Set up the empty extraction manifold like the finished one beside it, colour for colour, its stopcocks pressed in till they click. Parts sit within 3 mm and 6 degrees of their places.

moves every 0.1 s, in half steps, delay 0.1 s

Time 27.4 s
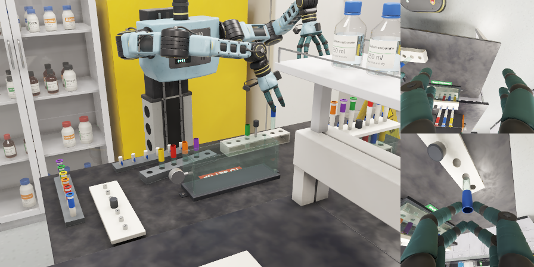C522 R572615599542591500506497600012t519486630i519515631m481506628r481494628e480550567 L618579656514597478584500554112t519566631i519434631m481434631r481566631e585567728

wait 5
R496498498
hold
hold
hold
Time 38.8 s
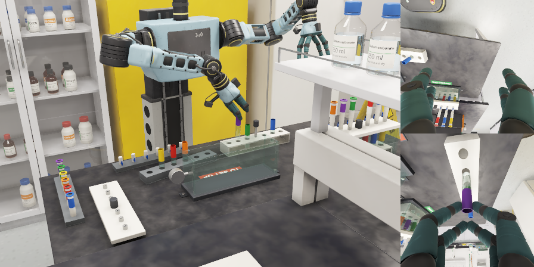C522 R537615583552582523465497594012t519486631i519514631m481506628r481494628e436551550 L618579656514597478584500554112t519566631i519434631m481434631r481566631e585567728

hold
hold
R497502500499498499500
R497508500497498500500
R496512501497498500500
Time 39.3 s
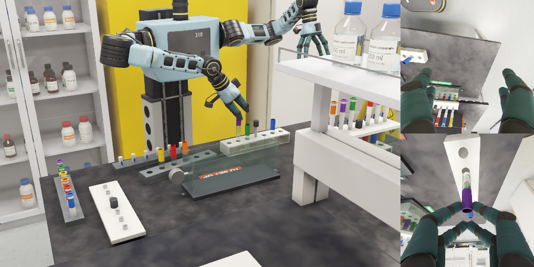C522 R537615583552582522464497593012t519486631i519514631m481506628r481494628e437552550 L618579656514597478584500554112t519566631i519434631m481434631r481566631e585567728

R496514501
R497514500
R497514500
R497514500
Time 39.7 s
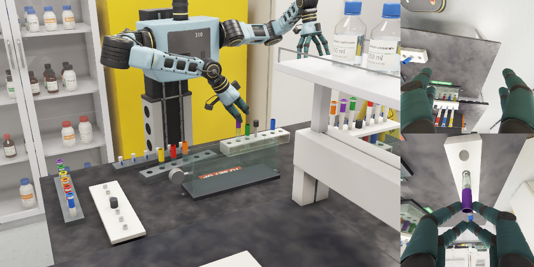C522 R537618583552582522464498593012t519486631i519514631m481506628r481494628e437552550 L618579656514597478584500554112t519566631i519434631m481434631r481566631e585567728

R497514503
R499514501
R499514501
R497514500
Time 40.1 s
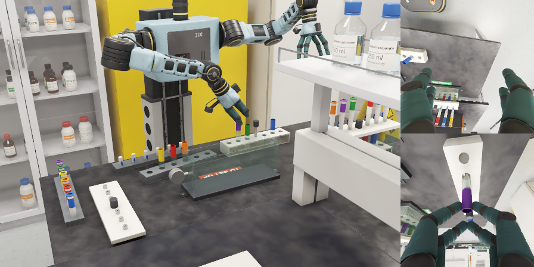C522 R537620583552582522464498593012t519486631i519514631m481506628r481494628e437554550 L618579656514597478584500554112t519566631i519434631m481434631r481566631e585567728

R497514500
R497514500
R496514501
R496514501
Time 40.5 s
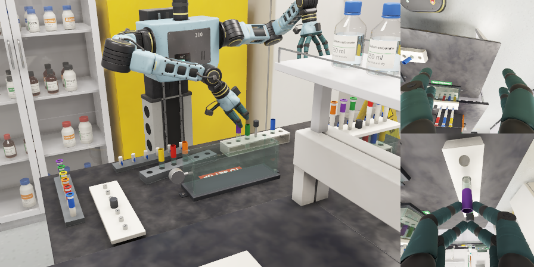C522 R537623583552582522464498593012t519486631i519514631m481506628r481494628e438555550 L618579656514597478584500554112t519566631i519434631m481434631r481566631e585567728

R497514503
R499514501
R499514501
R497514500
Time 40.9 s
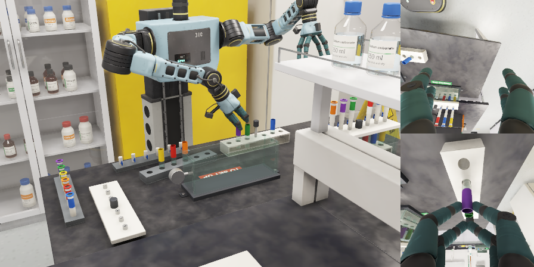C522 R537625583552582522464498593012t519486631i519514631m481506628r481494628e438556550 L618579656514597478584500554112t519566631i519434631m481434631r481566631e585567728

R497510500
hold
hold
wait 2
Rt500507497i500488496m500494498r500505498
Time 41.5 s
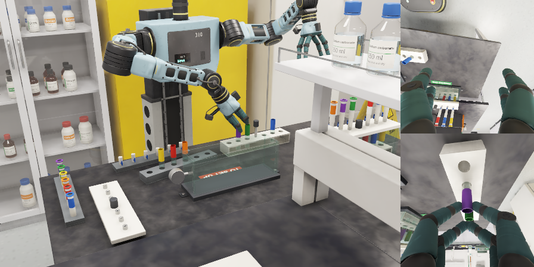C522 R537627583552582522464498593012t519486631i519514631m481506628r481494628e439557550 L618579656514597478584500554112t519566631i519434631m481434631r481566631e585567728

Rt500503499i500495499m500498499r500502499
Rt500499500i500501500m500501500r500499500
Rt500497500i500503500m500503500r500497500
Rt500495500i500505500m500505500r500495500
hold
Rt500498500i500502500m500506501r500494501
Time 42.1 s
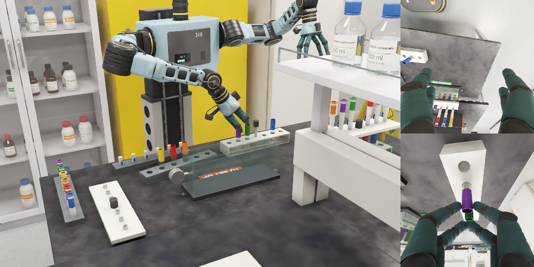C522 R537627583552582522464498593018t519483631i519517631m481509628r481491628e439557550 L618579656514597478584500554112t519566631i519434631m481434631r481566631e585567728

Rm500507502r500493502
Rm500507502r500493502
hold
Rm500504501r500496501
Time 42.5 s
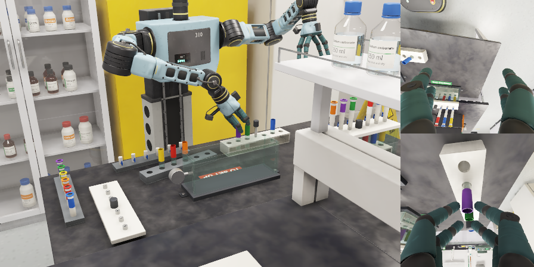C522 R537627583552582522464498593022t519481631i519519631m481516630r481484630e439557550 L618579656514597478584500554112t519566631i519434631m481434631r481566631e585567728

hold
hold
R497482500
R494462500
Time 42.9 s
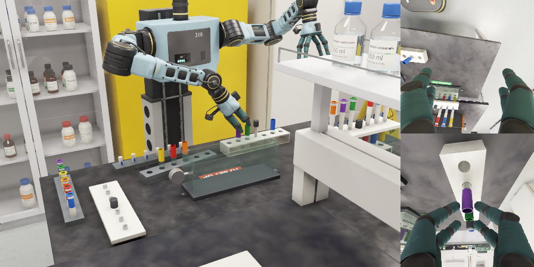C522 R537627583552582522464498593022t519481631i519519631m481519631r481481631e439557550 L618579656514597478584500554112t519566631i519434631m481434631r481566631e585567728

R488442495e486468502
R475434487
R442448463
R405468440
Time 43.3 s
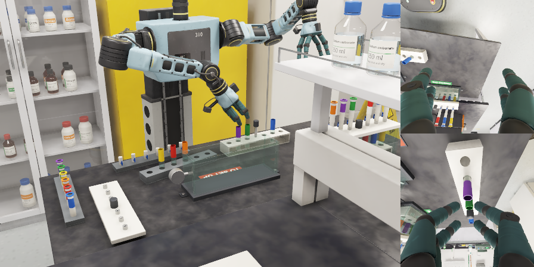C522 R535618581552582522464498593022t519481631i519519631m481519631r481481631e436553550 L618579656514597478584500554112t519566631i519434631m481434631r481566631e585567728

R378488421
R364498412503502500500
R360502411e363518548
R360502411
